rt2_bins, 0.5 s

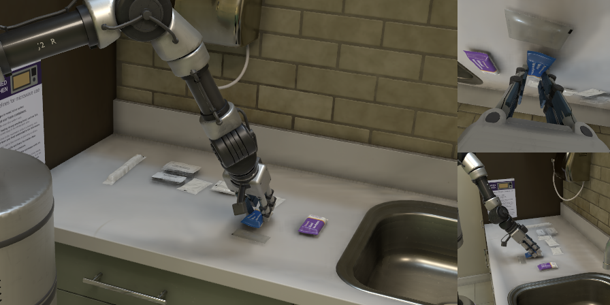R 114 -647 41, 41 -47 -78, 75 66 0, 29. Camera -1269 42 768, 85 -37 -36, -38 -92 5

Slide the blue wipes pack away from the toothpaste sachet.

0 128 128 147 128 128 128 195
